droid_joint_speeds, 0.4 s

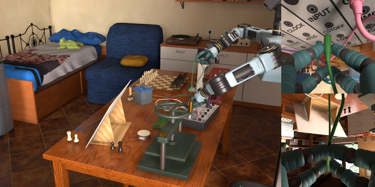R joints 93 55 -96 135 41 -42 -32, 470 -15 1142, 61 61 -50, -71 71 0, 0, tips 19 -5 109, 19 7 109, -19 7 129, -19 -7 129. L joints 62 32 -101 102 -155 40 146, 475 -21 869, 47 -48 -74, 69 72 -2, 5, tips 19 10 131, 19 -12 131, -19 -5 130, -19 6 130. Torso joints 777. Base. Camera 124 1833 1650, 34 -87 -36, -93 -36 0

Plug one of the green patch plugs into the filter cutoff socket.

[0.00, 0.00, 0.00, 0.00, 0.00, 0.00, 0.00, 1.00, 0.000, 0.000, 0.000, 0.000, 0.000, 0.000, 0.000, 0.000, 0.000, 0.000, 0.000, 0.000, 0.00, 0.00, 0.00, 0.00, 0.00, 0.00, 0.00, 1.00, 0.000, 0.000, 0.000, 0.000, 0.000, 0.000, 0.000, 0.000, 0.000, 0.000, 0.000, 0.000, 0.000, 0.000, 0.000, 0.000]
